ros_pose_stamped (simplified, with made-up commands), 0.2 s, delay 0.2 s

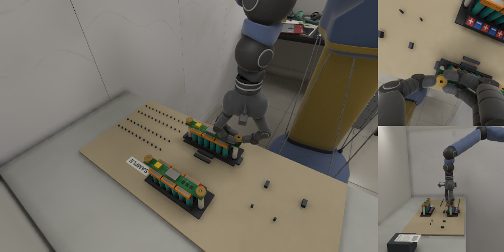R 741 -382 107, -1 0 -100, 14 -99 0, 12, tips 0 -20 159, 15 14 160, -15 14 160. Base. Camera 1147 -312 529, -64 -37 -67, -46 88 -5
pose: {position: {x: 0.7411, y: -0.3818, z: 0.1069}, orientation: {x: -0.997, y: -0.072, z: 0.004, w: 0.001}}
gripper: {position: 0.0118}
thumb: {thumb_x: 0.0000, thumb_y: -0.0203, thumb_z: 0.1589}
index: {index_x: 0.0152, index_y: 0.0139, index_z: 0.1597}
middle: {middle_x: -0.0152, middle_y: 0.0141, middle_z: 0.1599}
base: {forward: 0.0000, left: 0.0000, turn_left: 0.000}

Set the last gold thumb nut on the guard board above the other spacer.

pose: {position: {x: 0.7419, y: -0.3819, z: 0.0995}, orientation: {x: -0.997, y: -0.072, z: 0.004, w: 0.001}}
gripper: {position: 0.0000}
thumb: {thumb_x: 0.0000, thumb_y: -0.0150, thumb_z: 0.1563}
index: {index_x: 0.0152, index_y: 0.0097, index_z: 0.1578}
middle: {middle_x: -0.0152, middle_y: 0.0089, middle_z: 0.1573}
